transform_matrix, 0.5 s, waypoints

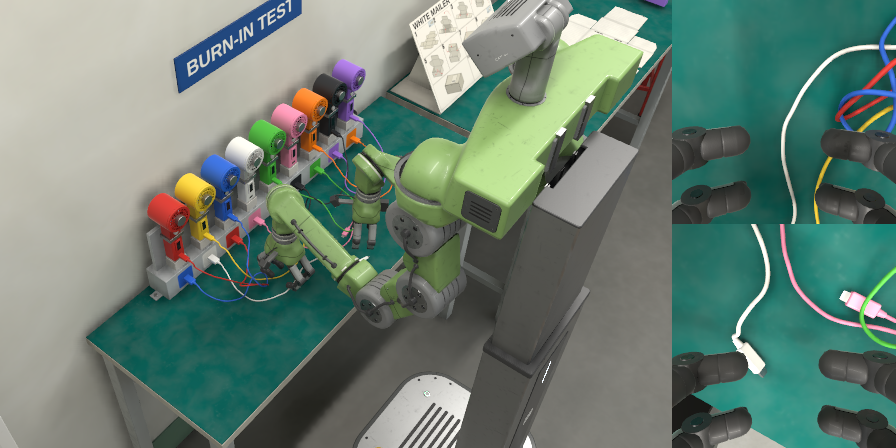R 380 -58 64, 4 2 -100, 60 -80 1, 38, tips 19 -27 130, 18 27 130, -18 27 130, -18 -28 130. L 448 167 58, 0 3 -100, 100 4 0, 38, tips 18 27 130, 18 -27 131, -18 -27 131, -18 27 130. Base. Camera -344 1065 1531, 40 -55 -73, -79 -61 3
right matrix: 0.802 0.596 0.036 0.380 0.596 -0.803 0.019 -0.058 0.040 0.006 -0.999 0.064; gripper: 0.038; thumb: 0.019 -0.027 0.130; index: 0.018 0.027 0.130; middle: -0.018 0.027 0.130; ring: -0.018 -0.028 0.130
left matrix: -0.035 0.999 -0.001 0.448 0.999 0.035 0.030 0.167 0.030 0.000 -1.000 0.058; gripper: 0.038; thumb: 0.018 0.027 0.130; index: 0.018 -0.027 0.131; middle: -0.018 -0.027 0.131; ring: -0.018 0.027 0.130
base: 0.000 0.000 0.000

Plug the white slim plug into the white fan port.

right matrix: 0.503 0.864 0.026 0.374 0.863 -0.503 0.038 -0.015 0.046 0.004 -0.999 0.057; middle: -0.018 0.028 0.131; ring: -0.018 -0.027 0.130
left matrix: -0.032 0.999 -0.001 0.448 0.999 0.032 0.031 0.167 0.031 0.000 -1.000 0.057; index: 0.018 -0.026 0.131; ring: -0.018 0.027 0.131
